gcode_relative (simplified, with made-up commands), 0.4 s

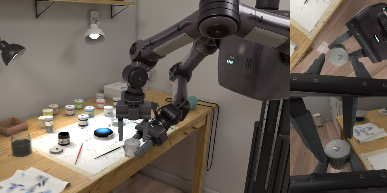R 460 -99 121, 86 31 -41, 34 -94 0, 46. L 462 -98 168, 0 0 -100, -92 39 0, 66. Camera 812 731 576, -41 -87 -28, -91 41 5

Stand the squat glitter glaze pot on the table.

T1 G91 G1 X5.5 Y-14.1 Z-0.3 A0.0 B0.0 C-2.0 S36.7
T2 G91 G1 X-0.1 Y1.0 Z56.0
